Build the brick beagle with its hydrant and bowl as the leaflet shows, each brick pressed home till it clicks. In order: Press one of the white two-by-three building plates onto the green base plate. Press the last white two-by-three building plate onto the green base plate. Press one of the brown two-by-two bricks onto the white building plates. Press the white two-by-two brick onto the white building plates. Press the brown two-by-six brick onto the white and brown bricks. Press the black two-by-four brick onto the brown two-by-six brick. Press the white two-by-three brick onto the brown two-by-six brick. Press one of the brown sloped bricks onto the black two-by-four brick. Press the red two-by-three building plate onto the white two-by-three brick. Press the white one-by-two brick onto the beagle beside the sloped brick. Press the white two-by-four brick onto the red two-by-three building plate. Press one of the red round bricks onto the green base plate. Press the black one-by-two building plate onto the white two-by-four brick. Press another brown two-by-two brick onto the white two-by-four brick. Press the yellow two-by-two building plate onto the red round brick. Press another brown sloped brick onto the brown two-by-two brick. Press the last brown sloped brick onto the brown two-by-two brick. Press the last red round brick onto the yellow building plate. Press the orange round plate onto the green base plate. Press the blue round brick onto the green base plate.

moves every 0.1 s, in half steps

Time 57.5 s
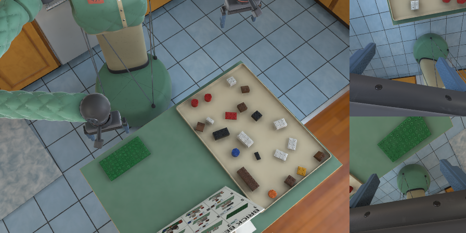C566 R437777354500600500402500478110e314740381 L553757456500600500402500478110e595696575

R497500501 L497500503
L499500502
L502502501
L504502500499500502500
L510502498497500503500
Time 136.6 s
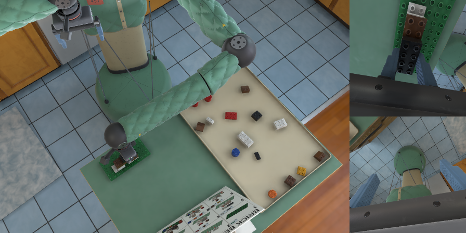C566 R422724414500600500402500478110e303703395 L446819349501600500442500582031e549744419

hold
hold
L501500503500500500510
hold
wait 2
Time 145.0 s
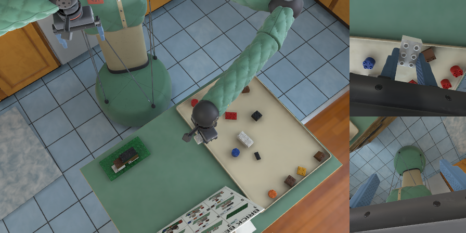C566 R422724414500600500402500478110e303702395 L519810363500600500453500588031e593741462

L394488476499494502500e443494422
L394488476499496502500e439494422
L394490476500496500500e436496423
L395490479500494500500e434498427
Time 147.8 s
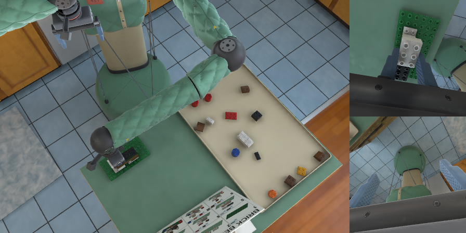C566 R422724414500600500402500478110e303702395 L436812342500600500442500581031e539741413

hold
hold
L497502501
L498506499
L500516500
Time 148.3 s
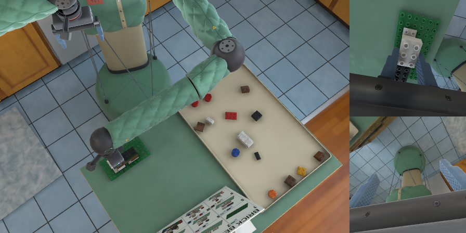C566 R422724414500600500402500478110e303702395 L436813341500600500442500581031e539742413

L501524503
L502522505
L503516503
L503510503
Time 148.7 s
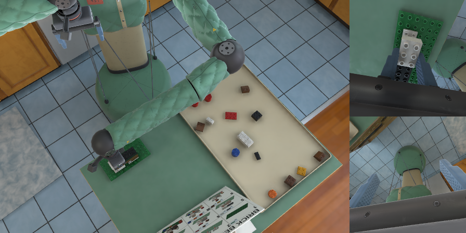C566 R422724414500600500402500478110e303702395 L436817341500600500442500581031e539744413

L503508503
L503506503e495500498
Le495500498
L501502503
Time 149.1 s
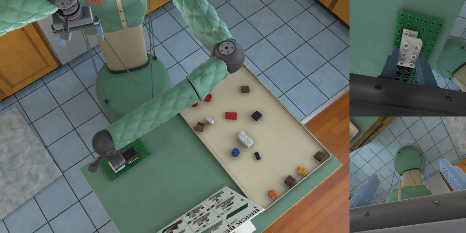C566 R422724414500600500402500478110e303702395 L436818342500600500442500581031e539744413

L501504503
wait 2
L501498503
L501492503
hold
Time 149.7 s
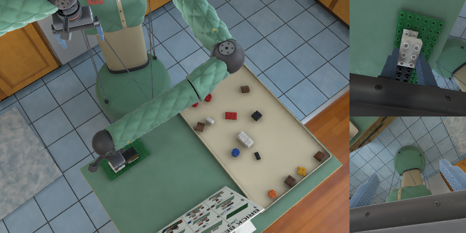C566 R422724414500600500402500478110e303702395 L436818342500600500442500581031e539744413

hold
hold
hold
L515500511
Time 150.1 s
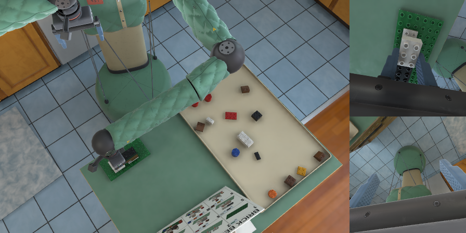C566 R422724414500600500402500478110e303702395 L436817342500600500442500581031e539744413

L525500518
L519500515
L507504508
L501506503
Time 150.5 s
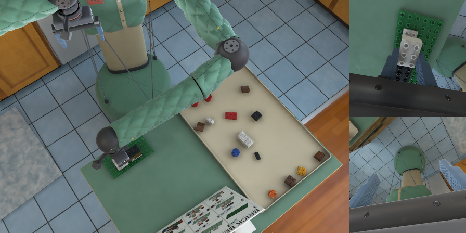C566 R422724414500600500402500478110e303702395 L439818344500600500442500581031e542744415

hold
L501504503
L501504503
L501504503
hold
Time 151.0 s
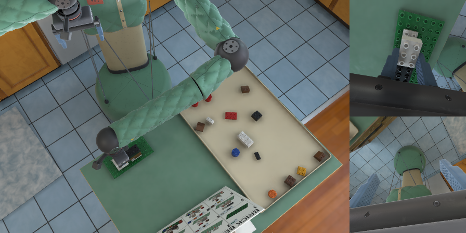C566 R422724414500600500402500478110e303702395 L439818344500600500442500581031e542744415

hold
L501508503
L501512503
L501514503
L501516503
L501512503
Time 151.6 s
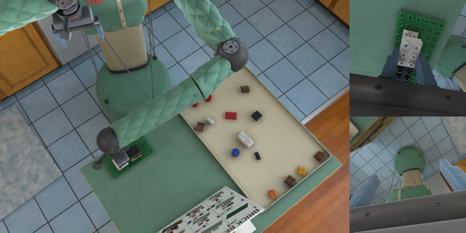C566 R422724414500600500402500478110e303702395 L439819344500600500442500581031e542745415

hold
L501506503
L501502503
L501500503
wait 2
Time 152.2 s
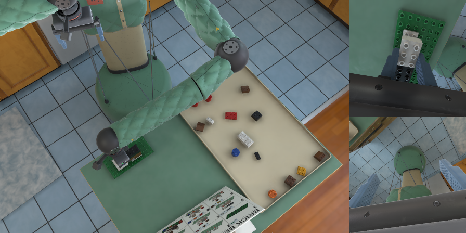C566 R422724414500600500402500478110e303703395 L439819344500600500442500581031e542745415

L501500503500500500510
hold
hold
hold
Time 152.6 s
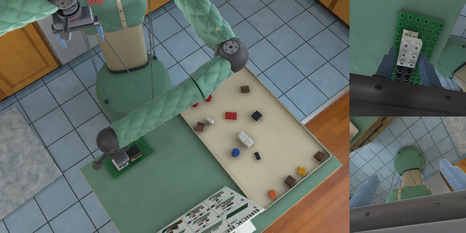C566 R422724414500600500402500478110e303702395 L439819344500600500442500581041e542745415

L505488504
L508468506e505480504
L527458514500496500500
L554466527500492500500
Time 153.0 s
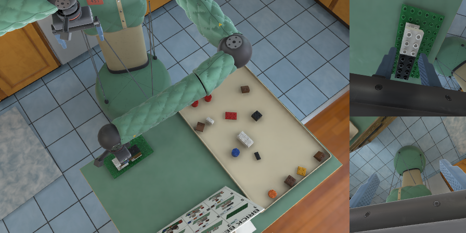C566 R421724414500600500402500478110e303703395 L443813346500600500440500580041e545741416

L581480539500488500500
L596496545500482500500e578498551
L603504549500476500506e580502556
L603508549500474500500e578504560
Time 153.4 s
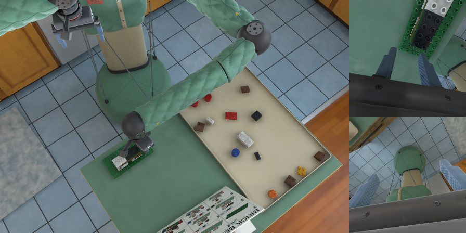C566 R422724414500600500402500478110e303702395 L463812355500600499429500571041e562740428

L603512549500474500500e580506567
L601512548500474500500e574506569
L603512549502474501500e573510572
L600510550502474501500e565506571
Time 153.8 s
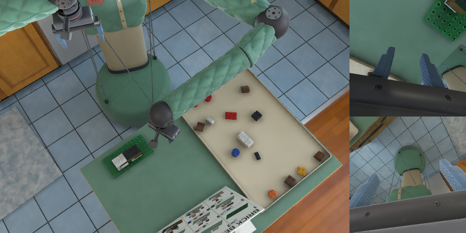C566 R422724414500600500402500478110e303703395 L485814366499600499417500555047e579740444

L599510549501474498500
L598510546501474498500
L596514545500476500500
L594518545500480500500e550514575
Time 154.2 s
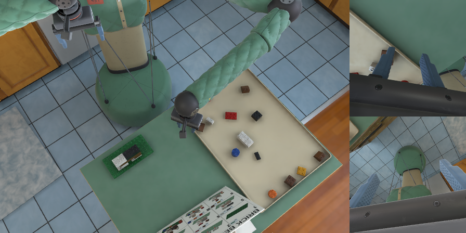C566 R422724414500600500402500478110e303703395 L507817376500600499408500539047e593742463

L579520538500484500500e537508563
L560524532
L540528523503496499500
L519526511
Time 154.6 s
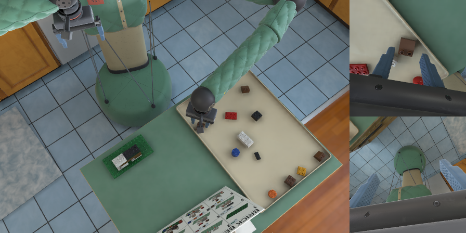C566 R422724414500600500402500478110e303703395 L518821381500600500406500534047e600745475

L505522502
hold
hold
hold
hold
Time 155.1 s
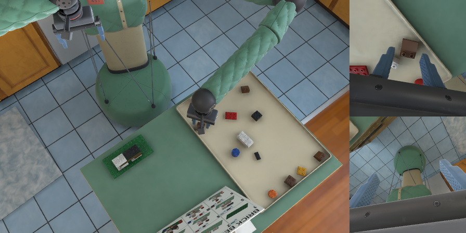C566 R422724414500600500402500478110e303703395 L519824381500600500406500533047e600746475

hold
L493500501
hold
hold
hold
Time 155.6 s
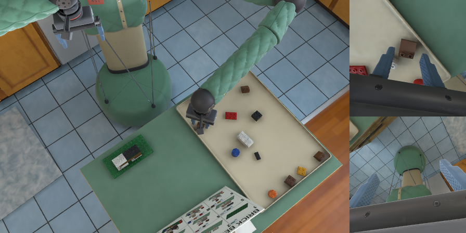C566 R422724414500600500402500478110e303703395 L518824381500600500406500533047e600746475

L499518502
L499534502
L499532502
L499520502498500499500
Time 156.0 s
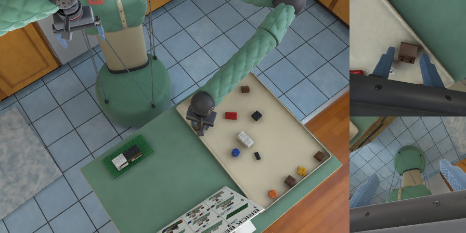C566 R422724414500600500402500478110e303703395 L518829381500600501406500533047e600748474

hold
hold
L497500501
hold
L499502502500500500460
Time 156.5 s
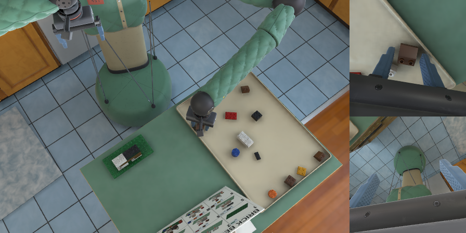C566 R422724414500600500402500478110e303703395 L518830381500600500406500533047e600749474

L499500502500500500460
L497500501500500500460
L497500501500500500461
hold
hold
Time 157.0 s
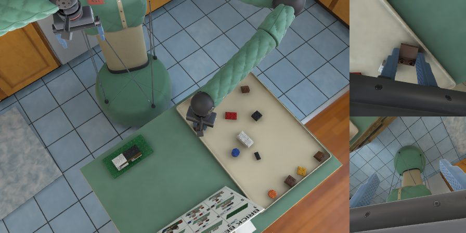C566 R422724414500600500402500478110e303703395 L518830381500600500406500533031e600749474

L498496504
L497480503e495486491
L494460499
L477446492500504500500
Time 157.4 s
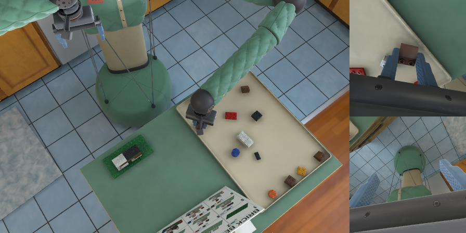C566 R422724414500600500402500478110e303702395 L518824381500600500406500533031e600746474

L456444485500510500500
L433446474500516500500
L418456467500522500500e451474423
L408466465500526500500
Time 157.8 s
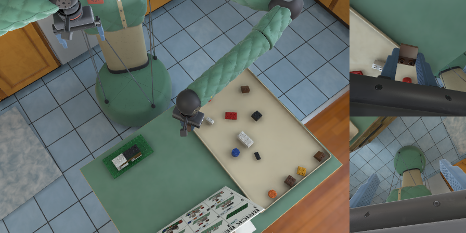C566 R422725414500600500402500478110e303702395 L503814375500600500411500546031e594741464

L406472464498526499500
L405474464500528500500
L408476465500528500500e433488419
L406478464499528502500e430484422
